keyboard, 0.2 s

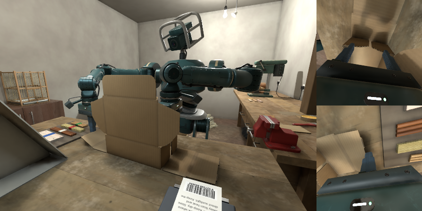R -306 257 636, -1 100 2, -89 -2 46, 0. L 39 214 468, 1 100 0, -46 0 -89, 84. Base. Camera 298, 0 23 97, 100 1 0

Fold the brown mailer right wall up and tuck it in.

R> d10 r16 s5
